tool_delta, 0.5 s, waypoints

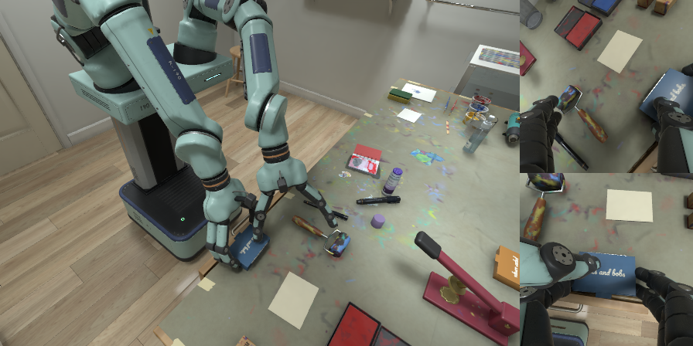R -18 583 378, 31 93 -20, -54 0 -84, 93, tips 0 -61 176, 15 56 178, -15 54 178. L 103 541 398, 28 88 -37, -96 25 -13, 152, tips 0 92 177, 15 -91 178, -15 -91 178. Camera 1371, 3 68 73, 100 -4 0

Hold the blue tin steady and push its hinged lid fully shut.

R501499500501500500498t500500500i500500500m500500500 L497502507501500501500t500500500i500500500m500500500
